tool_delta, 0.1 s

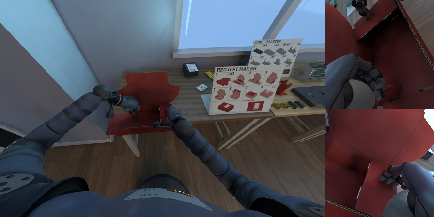R 24 526 334, -21 95 22, 1 -23 97, 87, tips 15 -4 124, 21 97 125, 5 99 124, -12 100 121, -27 97 106. L -180 529 380, -12 99 11, -95 -9 -29, 0, tips 18 -52 116, 21 -62 123, 4 -61 123, -13 -68 122, -27 -70 109. Base. Head 5 52. Camera 1404, 0 79 62, 100 0 0

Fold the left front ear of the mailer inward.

R497497513506501501499t500500500i500500500m498500502r500498501l500500500 L495500479500501500528t497530509i500494503m500493502r500500500l500500500 B500500500
